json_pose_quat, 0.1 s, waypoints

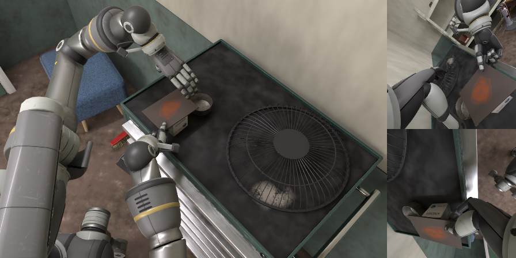R 472 315 65, 13 99 -8, -1 -8 -100, 0, tips 12 34 104, 20 44 106, 5 44 104, -8 34 52, -17 33 47. L 495 406 147, 20 12 -97, -69 72 -5, 81, tips 13 31 89, 18 -110 90, 3 -110 91, -10 -111 88, -26 -105 70. Camera 587 -227 875, -3 55 -83, 100 6 0
{"right": {"position": [0.472, 0.315, 0.065], "rotation": [0.675, -0.735, 0.046, -0.043], "gripper": 0.000, "thumb": [0.012, 0.034, 0.104], "index": [0.020, 0.044, 0.106], "middle": [0.005, 0.044, 0.104], "ring": [-0.008, 0.034, 0.052], "little": [-0.017, 0.033, 0.047]}, "left": {"position": [0.495, 0.406, 0.147], "rotation": [0.115, -0.370, 0.922, 0.020], "gripper": 0.081, "thumb": [0.013, 0.031, 0.089], "index": [0.018, -0.110, 0.090], "middle": [0.003, -0.110, 0.091], "ring": [-0.010, -0.111, 0.088], "little": [-0.026, -0.105, 0.070]}}

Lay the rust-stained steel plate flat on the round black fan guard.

{"right": {"position": [0.472, 0.314, 0.082], "rotation": [0.695, -0.716, 0.045, -0.044], "thumb": [0.018, 0.066, 0.084], "index": [0.015, 0.025, 0.097], "middle": [0.004, 0.030, 0.096], "ring": [-0.008, 0.034, 0.050], "little": [-0.017, 0.033, 0.045]}, "left": {"position": [0.495, 0.405, 0.147], "rotation": [0.118, -0.370, 0.921, 0.019], "gripper": 0.080, "index": [0.018, -0.110, 0.089], "middle": [0.003, -0.110, 0.090], "ring": [-0.010, -0.111, 0.087]}}
